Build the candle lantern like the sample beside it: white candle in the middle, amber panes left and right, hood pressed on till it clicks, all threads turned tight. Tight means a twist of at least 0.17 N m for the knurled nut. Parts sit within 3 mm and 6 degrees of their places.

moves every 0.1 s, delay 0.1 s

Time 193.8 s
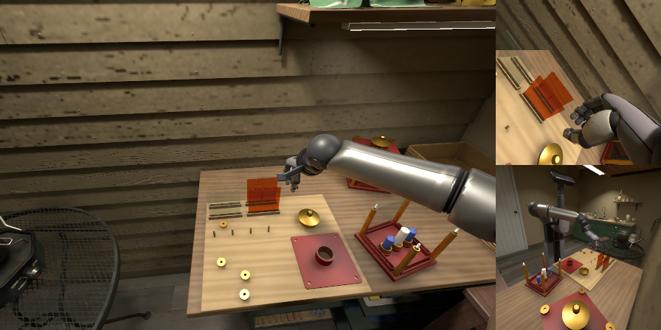C537 R526605366501600501482499598017t513524605i518554605m504554606r489555602e579552285

R429504506500504501500e447496527
R429503506500504500500e444500525
R430503506500504500500
R434505505500503500500
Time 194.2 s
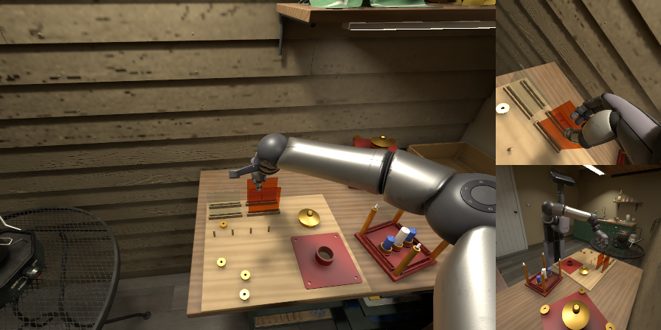C537 R500607369500600500487500599017t513524605i518554605m504554606r489555602e557550297

R442507504500503500500
R459509503
R476510501
R490508500
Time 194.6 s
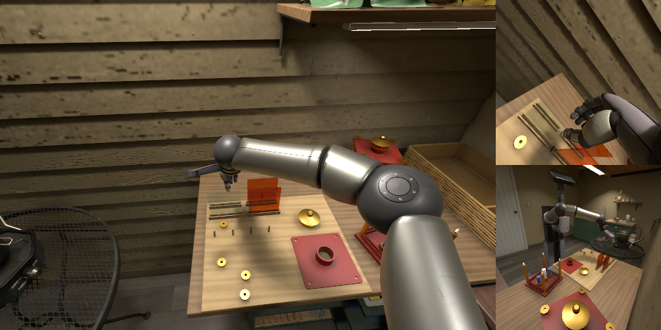C537 R483609370500600500490500600017t513524605i518554605m504554606r489555602e544552300

R497505500
R500503499
R500502499
hold
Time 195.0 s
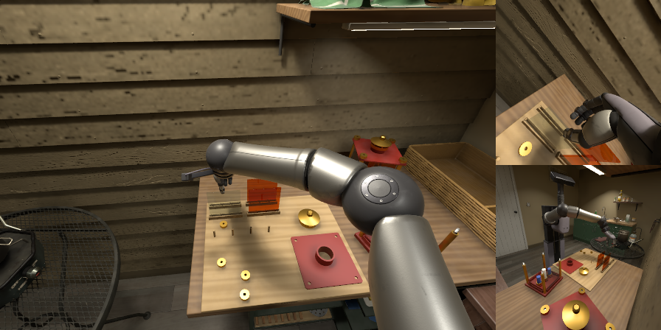C537 R481612371500600500490500600017t513524605i518554605m504554606r489555602e541553300

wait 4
R500499499
hold
hold
R500505498e503506502
R500510498e503507502
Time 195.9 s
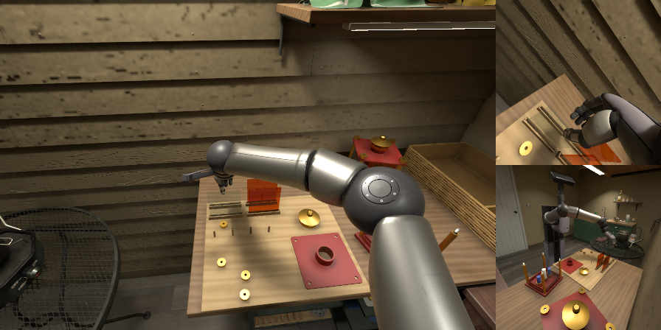C537 R481612371500600500490500600017t513524605i518554605m504554606r489555602e541553301

R500515497
R501515498t500506500i500495500m500495500r500496500
R500512498m500494500r500495500
R500508499t500506500i500494500m500494500r500495500
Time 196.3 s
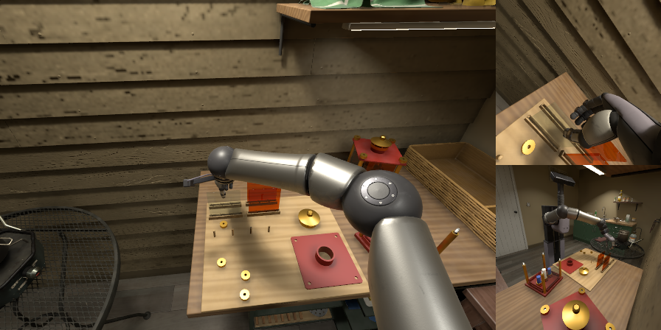C537 R481616370500600500490500600015t513525605i518553606m504553606r489554602e542555301

Rt500506500i500494500m500494500r500495500
Rt500506500i500494500m500494500r500495500
R499500499t500506499i500494499m500495499r500495500
Rt500505498i499497498m500498498r500492500
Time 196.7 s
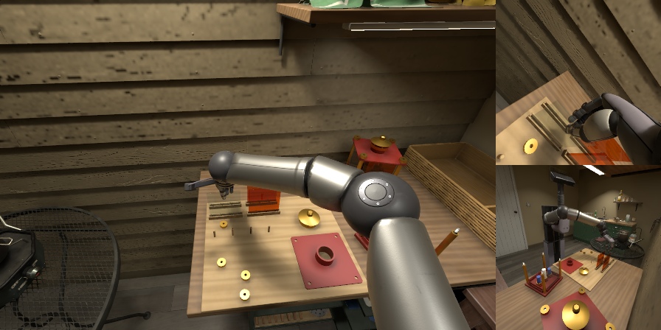C537 R481618370500600500490500600002t513532605i518546606m504546606r489548602e542556302

hold
Ri499499499r500499499
Rr501497499
hold
Rr501498499
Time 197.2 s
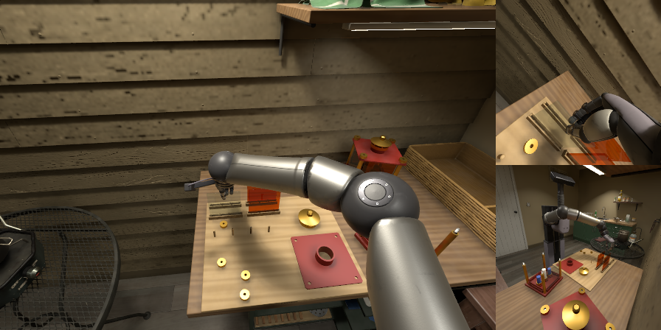C537 R481618370500600500490500600001t512531605i517545605m504545605r489544603e542556302

Rr500497499
R500497499
R500491499
R500479499m499500500
R499463499
